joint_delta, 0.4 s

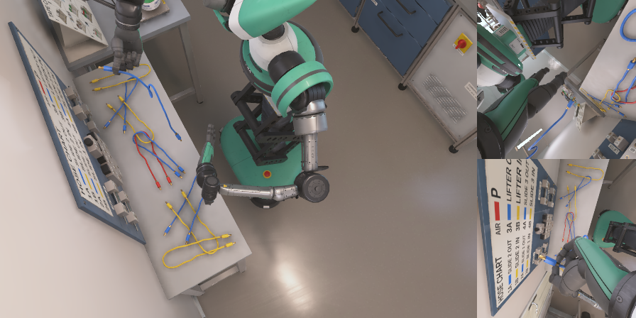R joints 128 21 -72 73 -83 97 -4, 533 9 1375, 57 71 -40, 1 -50 -87, 0, tips 19 37 106, 19 52 107, 7 45 63, -10 43 56, -22 42 51. L joints 35 57 -27 106 -51 80 10, 435 125 1028, 42 -88 -21, 88 34 34, 49, tips 69 -88 87, 34 -146 93, 6 -157 97, -23 -148 94, -50 -124 82. Torso joints 267. Base. Camera 498 672 2209, -15 -33 -93, -88 48 -2

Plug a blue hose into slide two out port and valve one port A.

Rt502521486i505480485m500500500r500500500l501499501 L502484470446577537613499t499500500i500500500r500500500l500500500 B500500500
